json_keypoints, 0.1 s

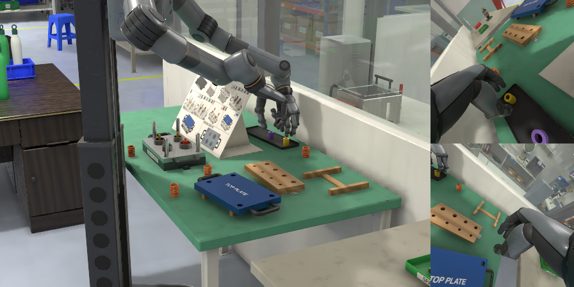R 462 -221 252, 0 0 -100, 92 40 1, 24, tips 17 26 124, 25 67 124, 6 67 124, -13 40 66. L 532 301 62, 0 0 -100, -38 92 0, 43, tips 17 -17 124, 26 -77 125, 6 -77 124, -13 -40 67. Base. Camera 419 -2049 828, -6 94 -33, 100 7 -1
{"right": {"points": [461.7, -221.2, 372.2, 441.9, -229.5, 252.1, 482.7, -211.9, 252.3], "thumb": [17.1, 26.1, 123.6], "index": [25.4, 67.5, 124.5], "middle": [5.6, 66.7, 124.1], "ring": [-13.1, 40.4, 66.4]}, "left": {"points": [532.3, 301.5, 182.4, 519.6, 330.4, 62.4, 543.9, 271.8, 62.5], "thumb": [16.7, -16.8, 123.7], "index": [26.3, -76.8, 124.8], "middle": [5.6, -76.8, 124.3], "ring": [-13.1, -40.5, 66.7]}, "base": [0.0, 0.0, 0.000]}

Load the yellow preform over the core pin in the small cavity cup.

{"right": {"thumb": [17.2, 25.9, 123.5], "index": [25.8, 67.5, 124.5], "middle": [5.6, 66.6, 123.8], "ring": [-13.3, 40.4, 66.5]}, "left": {"points": [532.5, 300.5, 179.3, 521.1, 326.1, 59.3, 542.7, 274.0, 59.3], "thumb": [16.7, -22.8, 123.7], "index": [26.3, -71.8, 124.8], "middle": [5.6, -71.8, 124.3], "ring": [-13.3, -40.7, 66.1]}}
